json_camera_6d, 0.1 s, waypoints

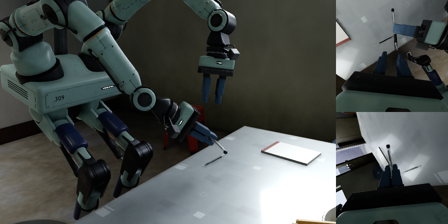R 120 74 867, 83 49 26, -54 82 20, 8. L 130 -39 919, -12 98 13, -98 -9 -18, 30. Camera 419, -5 -96 -28
{"right": {"position": [0.120, 0.074, 0.867], "rotation": [0.114, 0.303, -0.946, -0.544, 0.816, 0.196], "gripper": 0.008}, "left": {"position": [0.130, -0.039, 0.919], "rotation": [0.162, 0.147, -0.976, -0.980, -0.095, -0.177], "gripper": 0.030}}

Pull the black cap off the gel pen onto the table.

{"right": {"position": [0.118, 0.073, 0.859], "rotation": [0.004, 0.376, -0.927, -0.549, 0.775, 0.312], "gripper": 0.000}, "left": {"position": [0.127, -0.024, 0.901], "rotation": [0.162, 0.193, -0.968, -0.976, -0.112, -0.186], "gripper": 0.030}}
